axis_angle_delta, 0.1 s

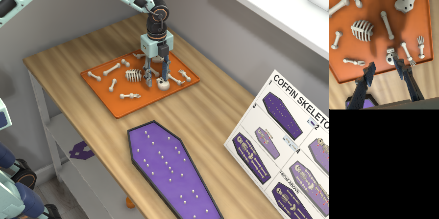R 625 -79 863, -1 0 -100, 100 -5 -1, 55. Base. Camera -65 -1081 1930, 41 57 -71, 81 -58 1

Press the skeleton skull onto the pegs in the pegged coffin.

position: 0.0 0.0 0.0; rotation: 0.21 -0.54 0.82 0.1
base: 0.0 0.0 0.0
